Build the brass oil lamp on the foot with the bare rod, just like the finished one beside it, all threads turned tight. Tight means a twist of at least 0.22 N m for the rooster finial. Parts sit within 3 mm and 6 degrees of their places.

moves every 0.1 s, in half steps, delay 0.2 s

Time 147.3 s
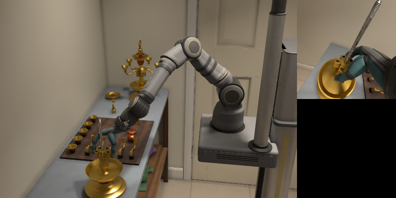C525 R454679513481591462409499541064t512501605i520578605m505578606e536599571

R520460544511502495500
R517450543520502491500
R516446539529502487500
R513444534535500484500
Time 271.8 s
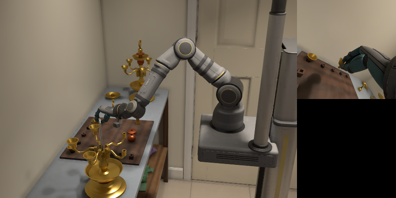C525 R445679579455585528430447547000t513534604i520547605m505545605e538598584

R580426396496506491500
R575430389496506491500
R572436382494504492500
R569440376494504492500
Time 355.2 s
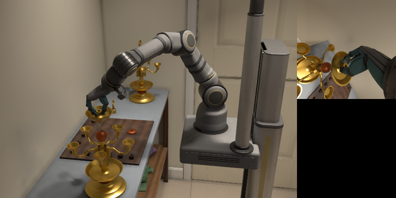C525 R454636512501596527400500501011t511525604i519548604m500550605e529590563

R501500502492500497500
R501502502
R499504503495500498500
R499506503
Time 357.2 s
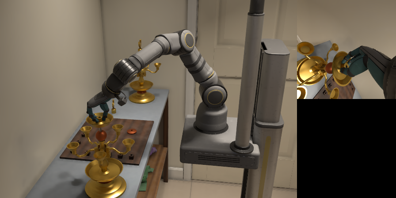C525 R454643512502597523400501501011t509525604i519547604m500551605e528591565

hold
hold
hold
R497498503
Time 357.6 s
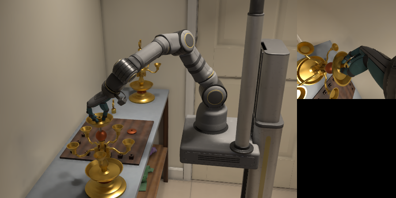C525 R454643512502597523400502501011t509525604i519547604m500551605e528591565

hold
R498498501
R502498499
R503500501
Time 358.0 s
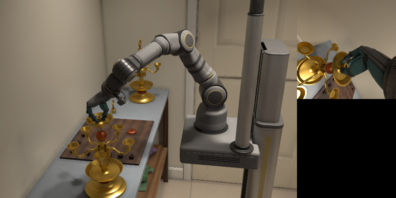C525 R453643512502597523400502501011t509525604i519547604m500551605e528591565

R505500502
R504498505
R502498505
R501498506
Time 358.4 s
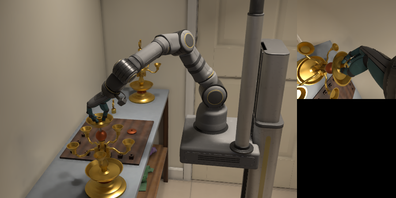C525 R454643512502597523400502501011t509525604i519547604m500551605e528591565

R501498506
R499498507
R500498504
hold
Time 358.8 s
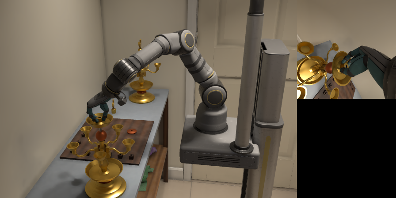C525 R454643512502597523400502501011t509525604i519547604m500551605e528590565

R501498502
Rt500520493
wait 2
R501500502
R501506502
hold
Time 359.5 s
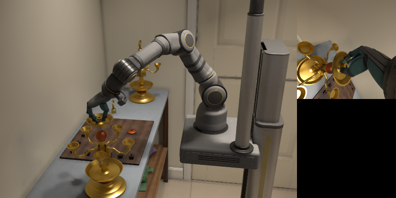C525 R454643512502597523400502501011t509525604i519547604m500551605e528591565

R502506504
hold
hold
hold
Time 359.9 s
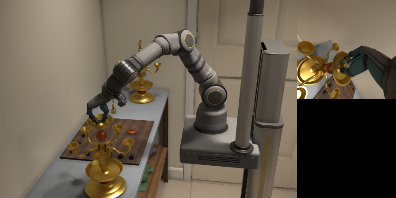C525 R454644512502597523400502501011t509525604i519547604m500551605e528591565

hold
R499512503t500517494i499496499m504486493
R499526503t500515495i499497499m504487494
R501536502t500514495i499498499m503488495
R501536502t500513496m502489495
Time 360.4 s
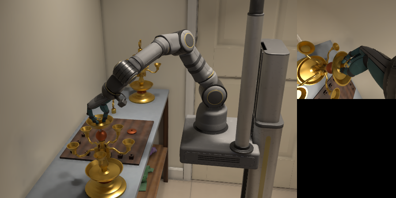C525 R454644512502597523400502501011t509525604i519547604m501551605e528591565

R502526504i500499499m501490495
Rt500510498i500499500m500492497
Rt501503499i500499500m499497499
R501500502t501500500i499500500m499500500
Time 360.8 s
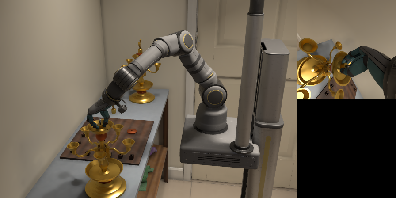C525 R454650512502597523400502501013t508525604i519548604m505552605e527591565

Rt500499500i499500500m499501500
Rt500498500i500501500m500501500
Rt500498500i500502500m500502500
Rt500495500i500507500m500506500
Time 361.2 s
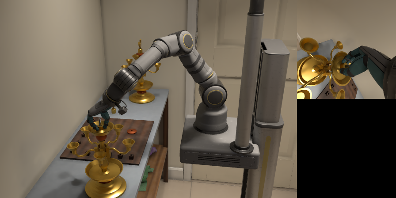C525 R454651512502597523400502501016t509523604i519549605m504554606e527591565

Rt502496500i500511500m501507499
Rt503497500m501505499
hold
Ri501501501m501500500
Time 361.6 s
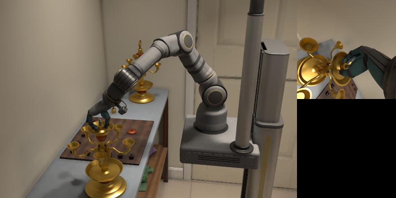C525 R454651512502597523400502501027t510519604i519557605m504560605e527591565

Rt501500500i501500501
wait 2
R500480504
R500458509
R501434522498502501500
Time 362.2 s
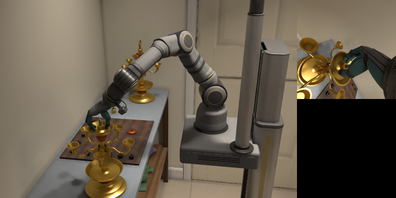C525 R454650512502597523400502501030t512518604i520560606m506561605e527591565

R505426540498506501500t500497500i500503500m500503500
R511452568498518501500t500492500i500509500m500508500
R519488590496530500500t500486500i500514500m500513500
R525524609494542501500t500488500i500512500m500512500
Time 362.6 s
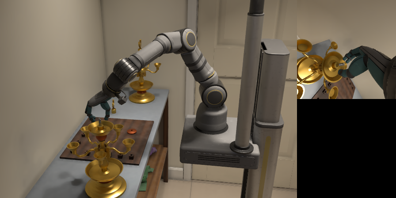C525 R454641517502597522400501504036t512515604i520564606m506564605e532588567

R529544617494548501500
R531556622495550502500
R532562624495550502500
R530566625493550503500
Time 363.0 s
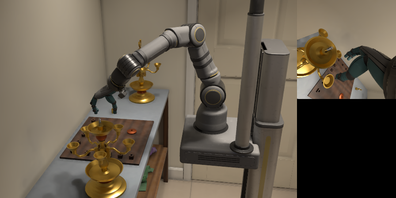C525 R458644531506598519403501523058t512504604i520575606m506575605e539585569

R530568625493550503500
R530572625493550503500
R529574623493550503500
R529576623494550505500
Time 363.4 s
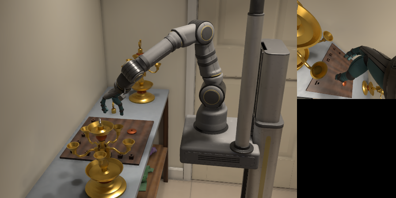C525 R463656552508599512414501551060t512503604i520576606m506576605e548582571

R529578623494550505500
R529580623494550507500
R531580622496550506500
R531578622496550506500
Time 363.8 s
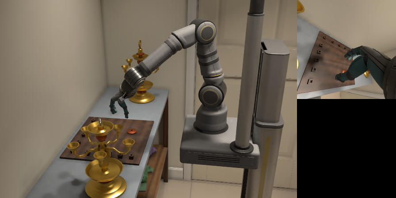C525 R467667568508599507428501570060t512503604i520576606m506576605e549582572

R533578621496550506500
R536576622497550508500e465512538
R537576621497550508500e463516543
R539574621499550507500
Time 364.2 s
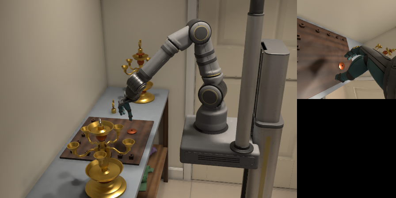C525 R472679587506600503450501586060t512503604i520576606m506576605e546583575

R538574617499550507500
R532578604499546507500
R524582588501538506500
R512576560500526504500
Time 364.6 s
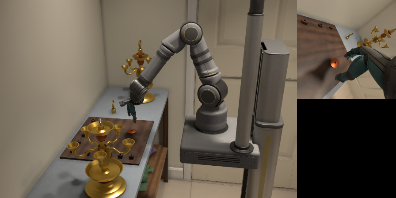C525 R478692607502600500477500597060t512503604i520576606m506576605e538586584

R503566536
R498544516
R498524505500502500500
hold
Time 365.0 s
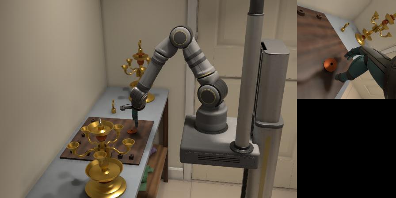C525 R480702615500600500488500599060t512503604i520576606m506576605e531591588

hold
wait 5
R499498498
hold
hold
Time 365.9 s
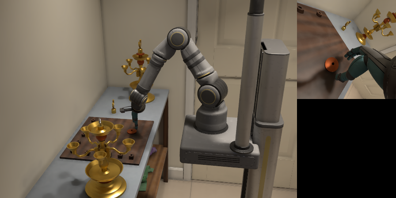C525 R479704615500600500489500599060t512503604i520576606m506576605e529592589

hold
hold
R488512499
R477522497
R470536496
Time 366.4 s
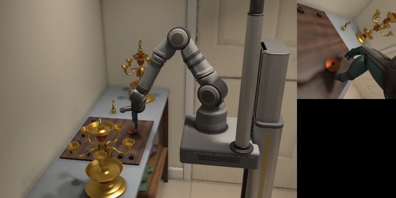C525 R479704615500600500489500599060t512503604i520576606m506576605e529592589

R468540497
R477542497
R486540498
R495528498
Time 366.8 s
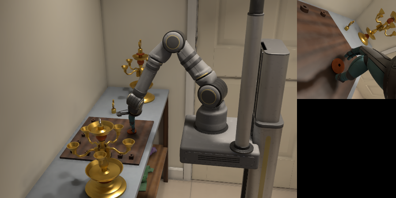C525 R475709614500600500489500599060t512503604i520576606m506576605e524596590

R498516501
hold
Rt500504500i500499500m500497500
Rt500506500i500496499m500495500
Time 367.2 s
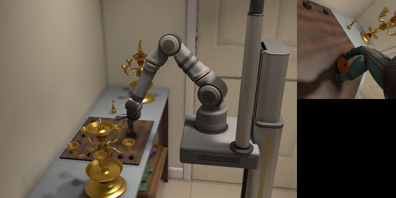C525 R474714614500600500489500599059t512503604i520576606m506575605e520600591

Rt500506500
Rt500506500i500495500m500495500
Ri500494500m500495500
Rt500505500i500494500m500495500
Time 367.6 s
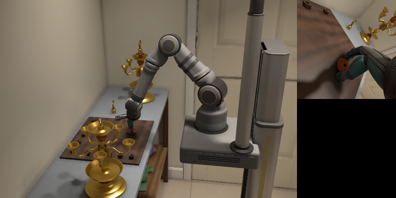C525 R474714614500600500489500599050t512509604i520571605m505572605e520600591

Ri500495500m500495500
Rt500504500i500495500m500495500
Rt501500500i500501500m500495500
Ri500501500m500496500
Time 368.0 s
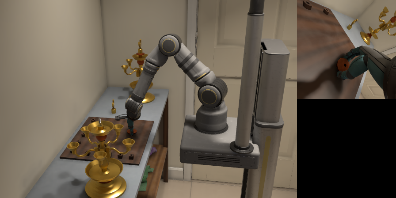C525 R474714614500600500489500599042t512511604i520566605m505566605e520600591

Rt501504500i500498500m500499500
Rt501511499i499494500m500497500
Rt501517498i499491499m500495499
Rt501517497m500493498
Rt500517497i499491499m500492498
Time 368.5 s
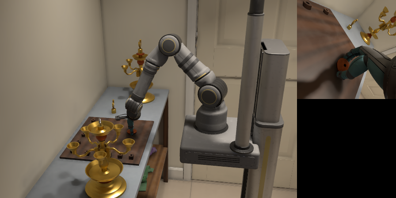C525 R474714614500600500489500599040t513512604i520565605m505565605e520600591

Ri499491499
hold
hold
R499482498
R500460496500498500500
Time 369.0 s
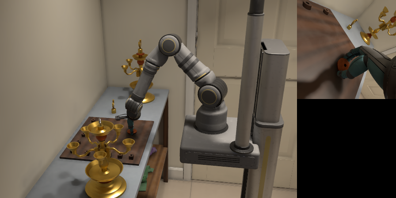C525 R474714614500600500489500599038t512513604i520564605m505565605e520600591

R496436486500496500500
R495420474500492500500e550456484
R490414450500484500500
R485410428500474500500
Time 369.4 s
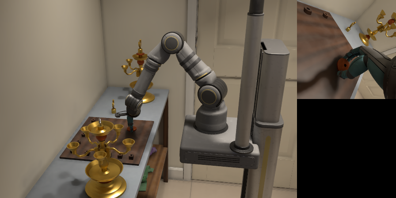C525 R474708613500600500488500599038t512513604i520564605m505565605e523597590

R479412406500466500500
R478412394499462498500
R477414385499462498500
R478414385499460498500
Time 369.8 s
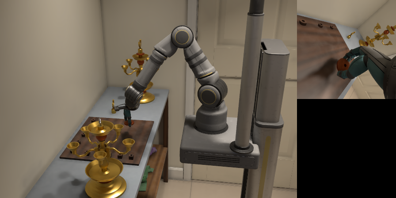C525 R471693600500600500472500596038t512513604i520564605m505565605e534588583

R478412385500460500500
R478412385500460500500
R478410385500462500500
R481410386500462500500
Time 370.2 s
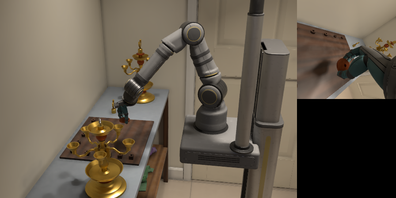C525 R467679582500600500453500588038t512513604i520564605m505565605e542584577

R482408387500462500500
R485408388500462500500
R482408387499462498500
R482408387499462498500
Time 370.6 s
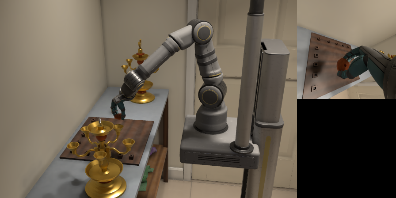C525 R464665564500600501436499577038t512513604i520564605m505565605e548582572

R482408387497462499500
R482408387498462501500
R481408386498460501500
R481412386500460500500
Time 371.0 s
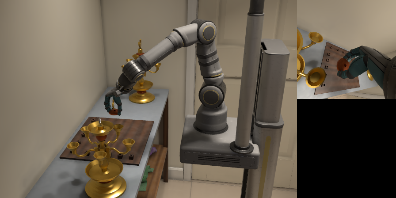C525 R462653548500600500423500564038t512513604i520564605m505565605e549582570

R481420390500462500500
R480434397500466500500e446516498
R480460412498476501500
R481486434498484501500
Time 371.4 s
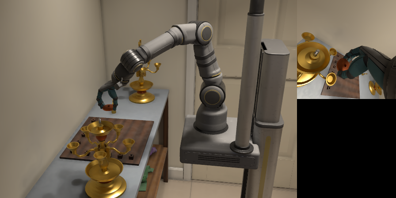C525 R459639530500600501412500547038t512513604i520564605m505565605e545583569

R486502460
R493504479
hold
hold
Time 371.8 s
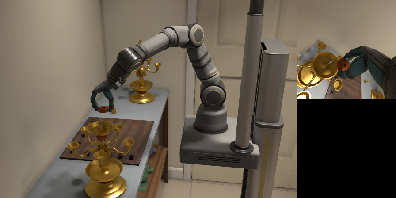C525 R457637520500600500408500538038t512513604i520564605m505565605e537585569

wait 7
R500498504
hold
hold
hold
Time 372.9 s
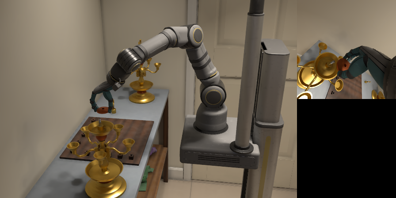C525 R456637519500600500408500538038t512513604i520564605m505565605e537586568

hold
R498498501
R498498496
R497500493
R495500489
R495502489498500501500
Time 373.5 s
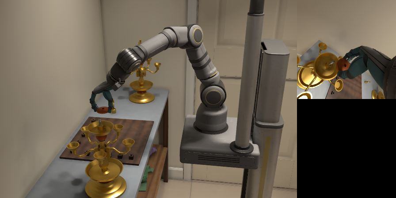C525 R456637519500600500408500538038t512513604i520564605m505565605e536586568

R494502487t502517497
R495502489
R493502490
R493500490498500501500
